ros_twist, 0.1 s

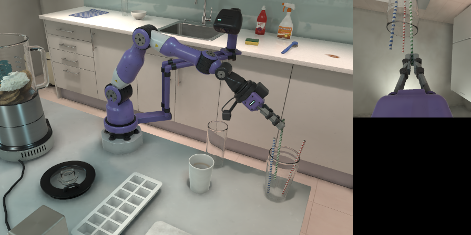R 348 394 227, 49 64 -60, -83 55 -9, 5. Camera 964 -86 649, -83 25 -49, 28 96 2

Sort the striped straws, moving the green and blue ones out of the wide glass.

twist: {linear: {x: 0.002, y: -0.023, z: 0.250}, angular: {x: 0.05, y: -0.10, z: 0.00}}
gripper: {position: 0.000}
